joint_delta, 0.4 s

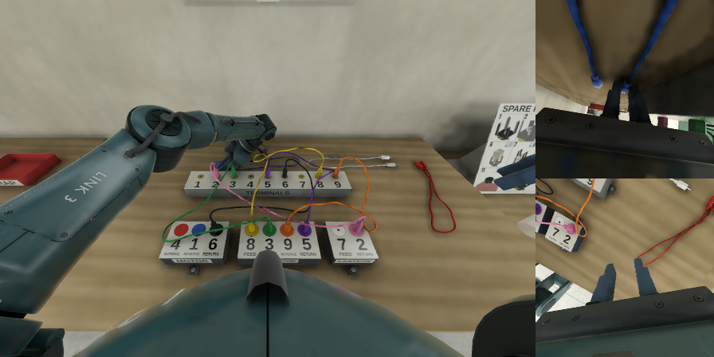R joints 145 101 -111 118 106 -104 -17, 325 -414 216, 27 23 -93, 66 -75 0, 30. L joints 91 -7 -129 40 92 -102 -39, 562 160 16, -10 71 -69, -99 -14 0, 14. Torso joints 352. Base. Head 0 46. Camera 110 0 432, 70 0 -72, 0 -100 0

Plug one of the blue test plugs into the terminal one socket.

L582569571614529512538486 B500500500 E501500
